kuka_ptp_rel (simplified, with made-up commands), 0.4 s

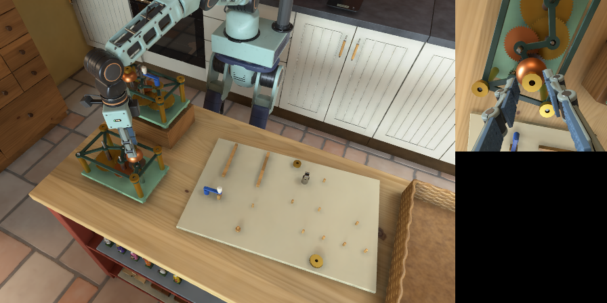R joints -5 60 -26 50 24 74 40, 693 -66 988, 0 0 -100, -82 -57 0, 38. Torso joints 403. Base. Camera 1120 446 1703, -58 -26 -77, -43 90 1

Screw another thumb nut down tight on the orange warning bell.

PTP_REL {A1 2.73, A2 -0.80, A3 6.63, A4 -0.30, A5 -5.88, A6 -0.60, A7 -46.72}
